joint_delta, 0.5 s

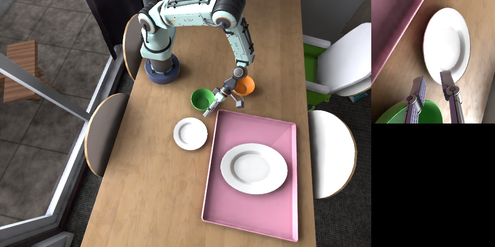R joints 24 58 22 107 68 23 -1, 260 -215 819, -41 -60 -69, -38 -57 73, 20. Camera 217 -499 1466, -6 32 -95, 98 20 0

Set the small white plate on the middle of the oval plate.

R512539481488480465509500
